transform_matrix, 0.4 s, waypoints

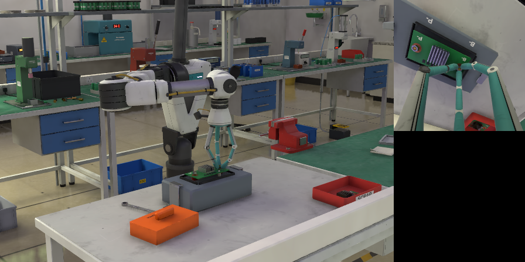R 403 -210 109, 0 -1 -100, 16 99 0, 9, tips 0 -10 200, 10 6 199, -10 5 199. Base. Camera 1605 -1598 671, -67 71 -23, 73 68 -1
matrix: -0.987 0.162 0.003 0.403 0.162 0.987 -0.005 -0.210 -0.004 -0.005 -1.000 0.109; gripper: 0.009; thumb: 0.000 -0.010 0.200; index: 0.010 0.006 0.199; middle: -0.010 0.005 0.199
base: 0.000 0.000 0.000

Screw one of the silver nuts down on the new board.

matrix: -0.999 -0.038 0.002 0.404 -0.038 0.999 -0.002 -0.210 -0.002 -0.002 -1.000 0.109; gripper: 0.012; thumb: 0.000 -0.011 0.200; index: 0.011 0.007 0.199; middle: -0.011 0.006 0.199
